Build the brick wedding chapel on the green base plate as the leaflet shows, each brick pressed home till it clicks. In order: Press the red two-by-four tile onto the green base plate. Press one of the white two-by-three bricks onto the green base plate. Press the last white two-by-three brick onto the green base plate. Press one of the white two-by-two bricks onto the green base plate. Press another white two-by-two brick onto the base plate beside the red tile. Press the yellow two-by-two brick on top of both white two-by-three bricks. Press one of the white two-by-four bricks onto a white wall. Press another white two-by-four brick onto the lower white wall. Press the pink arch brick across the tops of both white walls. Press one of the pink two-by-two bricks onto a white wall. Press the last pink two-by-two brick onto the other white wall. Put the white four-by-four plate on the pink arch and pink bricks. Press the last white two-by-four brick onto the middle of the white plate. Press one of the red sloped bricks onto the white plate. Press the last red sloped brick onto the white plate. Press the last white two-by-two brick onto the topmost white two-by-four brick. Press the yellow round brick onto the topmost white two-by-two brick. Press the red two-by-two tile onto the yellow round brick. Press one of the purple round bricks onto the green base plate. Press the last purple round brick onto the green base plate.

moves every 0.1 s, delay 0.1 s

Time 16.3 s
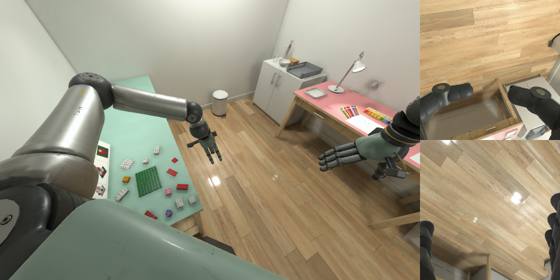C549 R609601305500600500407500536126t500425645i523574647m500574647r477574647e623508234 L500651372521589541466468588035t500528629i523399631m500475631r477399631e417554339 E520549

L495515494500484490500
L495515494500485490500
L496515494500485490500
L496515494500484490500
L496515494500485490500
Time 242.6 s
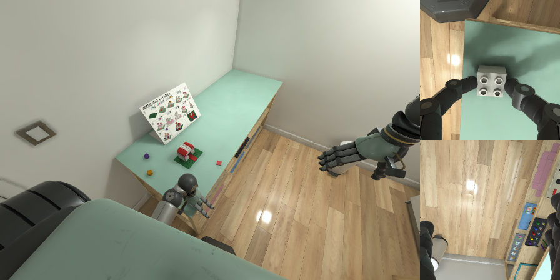C549 R609601305500600500407500536126t500425645i523574647m500574647r477574647e623508235 L475695311501600500414501551028t500525645i523398629m500479647r477397629e436637230 E520549

L499500500t500478491i500504504m500533484r500506505
Lt500475489i500506505m500536481r500506505
Li500506505m500537481r500506505
Li500506505r500506505
Li500507505r500507505
L499498499i500507505r500507504
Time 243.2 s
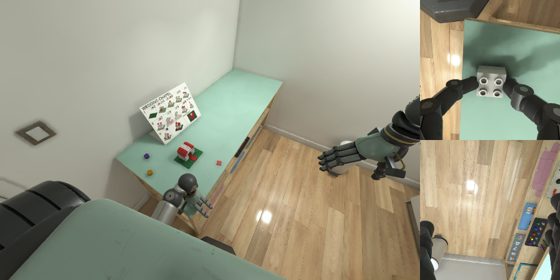C549 R609601305500600500407500536126t500425645i523574647m500574647r477574647e623508235 L475695311501600500414501551025t500523644i523404635m500480646r477405636e436637230 E520549

L499494499i500507504r500505504
L499489499i500507504r500506504
L499483500i500507504r500506504
L499479500i500507504r500503501
L499486499
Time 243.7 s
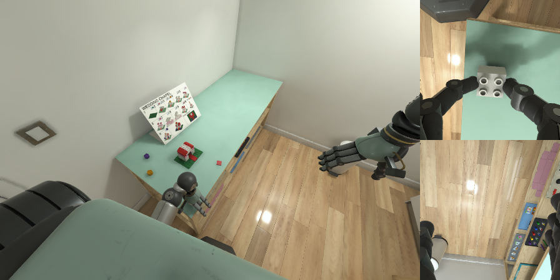C549 R609601305500600500407500536126t500425645i523574647m500574647r477574647e623508235 L475690311501600500414501551025t500523644i523415642m500480646r477415642e438637230 E520549

Li500504502r500500499
Lr500504502
Lr500506503
hold
Li500502500
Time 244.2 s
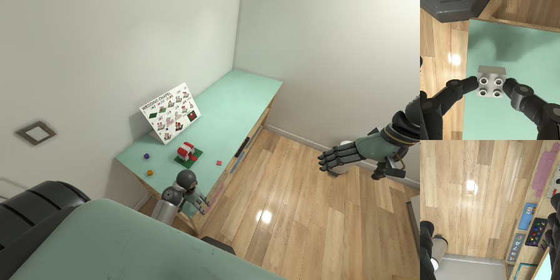C549 R609601305500600500407500536126t500425645i523574647m500574647r477574647e623508235 L475687311501600500414501551025t500523644i523420645m500480646r477419644e440637229 E520549

L500500500
hold
L499500500
hold
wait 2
L501494512502500499500
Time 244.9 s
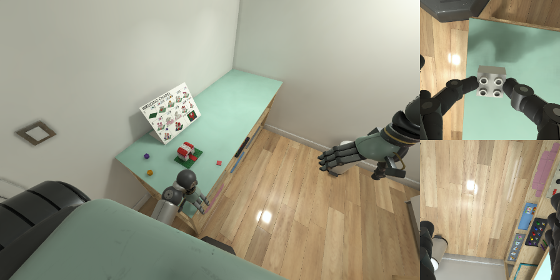C549 R609601305500600500407500536126t500425645i523574647m500574647r477574647e623508235 L475687311501600500414501551025t500523644i523423645m500480646r477422645e440637229 E520549

L502489526504500498500
L503486535508500496500
L503485538513500494500
L500484537516500494500
L498485535516500494500
